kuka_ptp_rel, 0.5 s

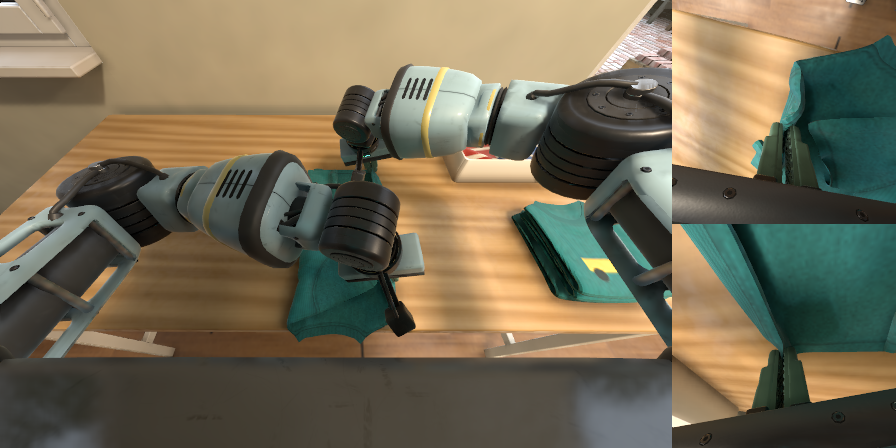R joints 127 8 -110 68 74 -78 64, 669 -95 841, 38 -28 -88, 5 96 -28, 3. L joints 109 9 -85 119 67 -82 108, 360 -95 861, 14 -34 -93, 3 94 -34, 5. Torso joints 350. Base. Head 0 55. Camera 205 0 1240, 57 0 -82, 0 -100 0

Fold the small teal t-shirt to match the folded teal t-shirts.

R: PTP_REL {A1 0.00, A2 -3.68, A3 -1.31, A4 -2.84, A5 -0.93, A6 -3.04, A7 0.65}
R: GRIP(0.3)
L: PTP_REL {A1 -2.14, A2 7.08, A3 1.15, A4 5.15, A5 -1.19, A6 5.44, A7 -2.23}
L: GRIP(6.5)
